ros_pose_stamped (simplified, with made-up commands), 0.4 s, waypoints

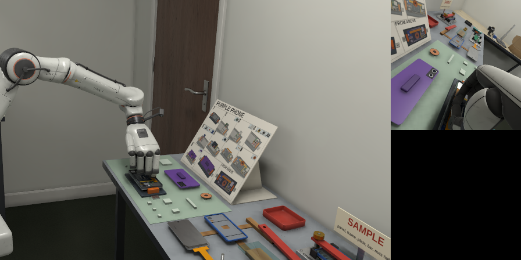R 649 -121 806, 6 -1 -100, -22 -97 0, 0, tips 24 58 153, 27 72 155, 9 62 94, -14 59 83, -31 58 76. Base. Camera -102 -1286 1395, 61 75 -28, 79 -61 8
pose: {position: {x: 0.6491, y: -0.1205, z: 0.8056}, orientation: {x: 0.993, y: -0.113, z: 0.029, w: 0.003}}
gripper: {position: 0.0000}
thumb: {thumb_x: 0.0241, thumb_y: 0.0578, thumb_z: 0.1534}
index: {index_x: 0.0271, index_y: 0.0717, index_z: 0.1546}
middle: {middle_x: 0.0094, middle_y: 0.0622, middle_z: 0.0939}
ring: {ring_x: -0.0144, ring_y: 0.0594, ring_z: 0.0833}
little: {little_x: -0.0307, little_y: 0.0577, little_z: 0.0758}
base: {forward: 0.0000, left: 0.0000, turn_left: 0.000}

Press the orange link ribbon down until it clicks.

pose: {position: {x: 0.6481, y: -0.1211, z: 0.8008}, orientation: {x: 0.993, y: -0.113, z: 0.028, w: 0.003}}
thumb: {thumb_x: 0.0293, thumb_y: 0.0851, thumb_z: 0.1365}
index: {index_x: 0.0330, index_y: 0.0483, index_z: 0.1379}
middle: {middle_x: 0.0094, middle_y: 0.0632, middle_z: 0.0893}
ring: {ring_x: -0.0143, ring_y: 0.0617, ring_z: 0.0789}
little: {little_x: -0.0303, little_y: 0.0586, little_z: 0.0729}
base: {forward: -0.0001, left: 0.0001, turn_left: 0.000}
